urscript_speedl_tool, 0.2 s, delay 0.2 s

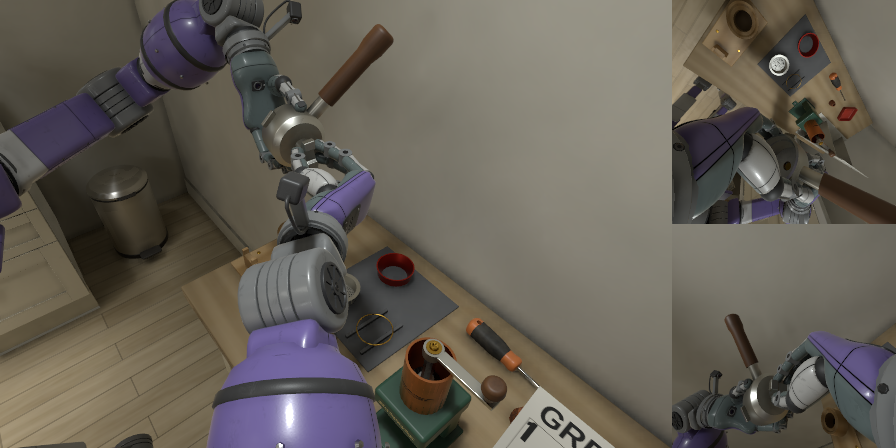R -30 279 439, -46 0 89, 87 22 45, 13, tips 15 31 125, 24 56 126, 6 61 126, -10 40 66. L -51 277 489, 47 -1 -88, 7 -100 4, 64, tips 16 -11 124, 21 -89 125, 4 -91 125, -13 -85 121. Base. Camera 646, 0 66 75, 100 1 0

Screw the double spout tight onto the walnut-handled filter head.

speedl(in_tool([-0.003, 0.000, 0.002, 0.02, -0.02, 1.84]), a=5) # right
rq_move(255) # right
set_thumb([0.013, 0.108, -0.044]) # right
set_index([-0.013, -0.036, -0.022]) # right
set_middle([-0.006, -0.056, -0.024]) # right
set_ring([0.000, 0.000, -0.010]) # right
speedl(in_tool([-0.004, 0.011, -0.001, -0.02, -0.03, 1.83]), a=5) # left
rq_move(125) # left
set_thumb([0.000, 0.000, 0.000]) # left
set_index([0.000, 0.000, 0.000]) # left
set_middle([0.000, 0.000, 0.000]) # left
set_ring([0.000, 0.000, 0.000]) # left
set_base([0.000, 0.000, 0.00])
